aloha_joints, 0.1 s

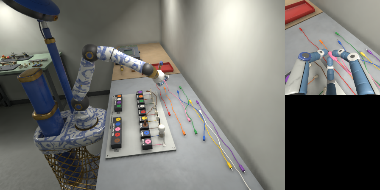R joints 1 18 -1 101 62 43 27, 628 129 154, 51 58 -64, 45 -81 -37, 14, tips 0 -23 147, 11 1 144, -12 -1 144. Torso joints 432. Base. Camera 412 -934 702, 4 85 -52, 99 -9 -7
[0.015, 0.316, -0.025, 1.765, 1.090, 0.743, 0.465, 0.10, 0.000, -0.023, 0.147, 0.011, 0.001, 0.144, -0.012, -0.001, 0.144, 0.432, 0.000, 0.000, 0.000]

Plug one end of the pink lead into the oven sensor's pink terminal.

[0.103, 0.225, -0.059, 1.854, 1.027, 0.766, 0.185, 0.00, 0.000, -0.023, 0.147, -0.008, -0.002, 0.134, 0.007, -0.002, 0.134, 0.432, 0.000, 0.000, 0.000]
